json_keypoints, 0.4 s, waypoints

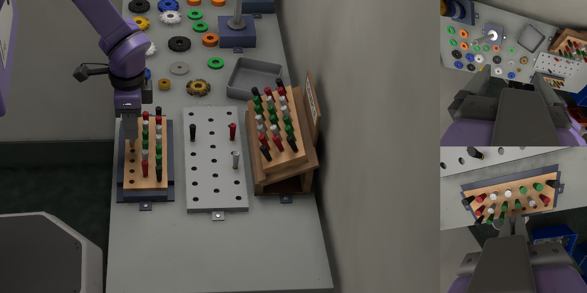R 359 -142 88, 0 -1 -100, -6 -100 1, 12. L 604 159 337, 0 0 -100, 0 -100 0, 94. Base. Camera 377 -1230 1082, 11 71 -69, 99 -12 3
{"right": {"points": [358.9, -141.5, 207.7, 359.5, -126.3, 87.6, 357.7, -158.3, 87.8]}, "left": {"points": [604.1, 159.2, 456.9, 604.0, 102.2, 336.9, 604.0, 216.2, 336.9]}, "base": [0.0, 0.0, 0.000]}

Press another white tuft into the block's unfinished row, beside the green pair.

{"right": {"points": [358.7, -142.2, 200.5, 359.2, -132.9, 80.4, 358.1, -153.0, 80.6]}, "left": {"points": [603.6, 159.1, 457.2, 603.6, 102.1, 337.2, 603.6, 216.1, 337.2]}, "base": [0.1, 0.0, 0.000]}
